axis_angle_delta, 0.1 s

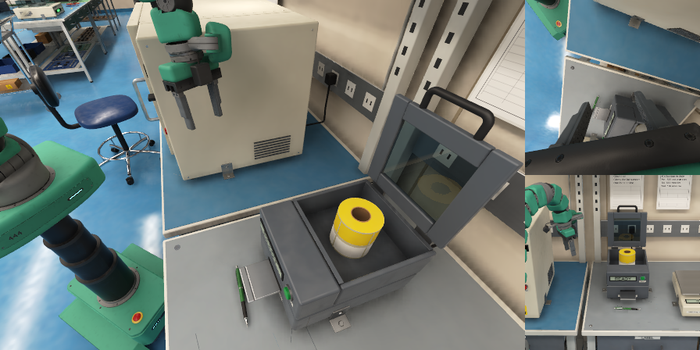R 539 264 326, 14 -5 -99, 26 97 -1, 67. Camera 874 -104 593, -34 65 -68, 89 45 -1

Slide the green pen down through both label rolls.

position: 2.1 -2.8 -3.6; rotation: -0.09 -0.61 -0.79 7.6; gripper: 5.8
